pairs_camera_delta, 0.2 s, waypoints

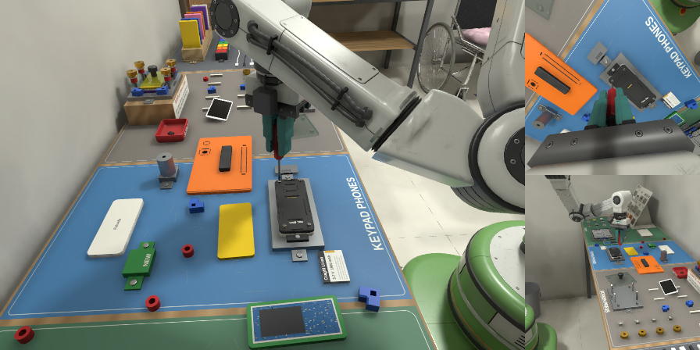R 28 -53 557, 4 79 61, 82 32 -47, 15. Base. Camera 1208, -4 -79 -61

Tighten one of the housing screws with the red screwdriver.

position x=+1 y=-1 z=+0 rotation rx=-1.4 ry=-23.5 rz=-17.7 grip=-15 | base forward=+0 left=+0 turn_left=+0.0
